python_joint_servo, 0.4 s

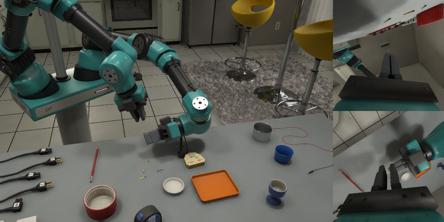R joints -20 44 95 -11 33 -107, 680 -37 945, 18 29 -94, 70 63 34, 12. L joints -7 78 38 53 95 35, 730 -43 879, -44 -87 -22, 72 -48 50, 1. Camera 1306 -515 1451, -61 59 -53, 69 72 1
right.servo_j([-0.342, 0.767, 1.655, -0.196, 0.568, -1.860])
right.gripper.move(0.012)
left.servo_j([-0.120, 1.355, 0.664, 0.922, 1.664, 0.618])
left.gripper.move(0.001)

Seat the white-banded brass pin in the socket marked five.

right.servo_j([-0.383, 0.779, 1.769, -0.628, 0.516, -1.762])
left.servo_j([-0.113, 1.327, 0.715, 0.906, 1.648, 0.512])
left.gripper.move(0.000)
